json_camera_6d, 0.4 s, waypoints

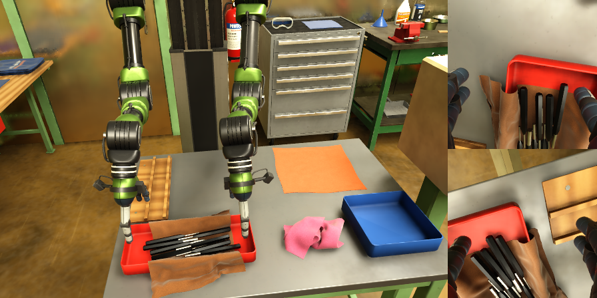R -238 182 898, 4 76 65, 7 -65 75, 119, tips 0 -69 146, 12 68 147, -12 67 147. L 45 172 904, 2 77 64, 14 63 -76, 120, tips 0 69 146, 12 -68 147, -12 -68 147. Base. Camera 1560, -4 -84 -54
{"right": {"position": [-0.238, 0.182, 0.898], "rotation": [-0.996, -0.015, 0.086, 0.075, -0.653, 0.753], "gripper": 0.119, "thumb": [0.000, -0.069, 0.146], "index": [0.012, 0.068, 0.147], "middle": [-0.012, 0.067, 0.147]}, "left": {"position": [0.045, 0.172, 0.904], "rotation": [0.991, -0.104, 0.089, 0.135, 0.632, -0.763], "gripper": 0.120, "thumb": [0.000, 0.069, 0.146], "index": [0.012, -0.068, 0.147], "middle": [-0.012, -0.068, 0.147]}, "base": [0.000, 0.000, 0.000]}

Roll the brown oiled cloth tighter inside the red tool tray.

{"right": {"position": [-0.235, 0.195, 0.904], "rotation": [-0.996, -0.013, 0.090, 0.077, -0.648, 0.758], "gripper": 0.094, "thumb": [0.000, -0.052, 0.147], "index": [0.012, 0.053, 0.148], "middle": [-0.012, 0.053, 0.148]}, "left": {"position": [0.048, 0.193, 0.919], "rotation": [0.990, -0.106, 0.091, 0.138, 0.623, -0.770], "gripper": 0.106, "thumb": [0.000, 0.061, 0.146], "index": [0.012, -0.060, 0.147], "middle": [-0.012, -0.061, 0.147]}, "base": [0.000, 0.000, 0.000]}
